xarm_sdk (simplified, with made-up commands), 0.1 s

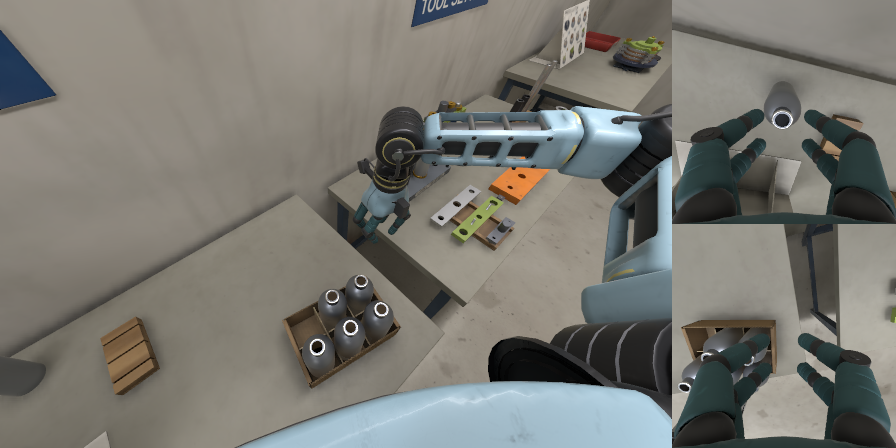R 410 -201 244, 1 0 -100, 22 -98 0, 28, tips 19 -22 131, 19 22 131, -19 23 131, -19 -22 131. L 398 641 200, 1 0 -100, 59 -80 1, 41, tips 18 29 131, 19 -28 131, -19 -28 131, -19 29 131. Base. Camera 125 -20 675, 59 -18 -79, -28 -96 0
right.set_servo_cartesian([409.7, -201.0, 244.4, -179.9, -0.5, 12.8])
right.set_gripper_position(217)
right.move_thumb(18.5, -22.4, 131.2)
right.move_index(18.6, 22.3, 130.9)
right.move_middle(-18.6, 22.8, 130.7)
right.move_ring(-18.6, -22.2, 131.2)
left.set_servo_cartesian([397.9, 641.4, 200.1, 179.7, -0.4, 36.5])
left.set_gripper_position(311)
left.move_thumb(18.5, 28.7, 131.0)
left.move_index(18.6, -28.4, 131.2)
left.move_middle(-18.6, -28.5, 131.1)
left.move_ring(-18.6, 28.7, 130.8)
base.move(0.0, 0.0, 0.0)

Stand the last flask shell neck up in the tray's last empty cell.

right.set_servo_cartesian([409.6, -201.0, 244.4, -179.9, -0.5, 12.8])
right.set_gripper_position(219)
right.move_thumb(18.5, -23.2, 131.1)
right.move_index(18.6, 22.3, 130.8)
right.move_middle(-18.6, 22.7, 130.8)
right.move_ring(-18.6, -22.4, 131.2)
left.set_servo_cartesian([398.2, 640.2, 200.9, 179.7, -0.4, 36.5])
left.move_thumb(18.5, 28.6, 131.0)
left.move_index(18.6, -27.7, 131.3)
left.move_middle(-18.6, -28.2, 130.9)
left.move_ring(-18.6, 28.8, 130.8)
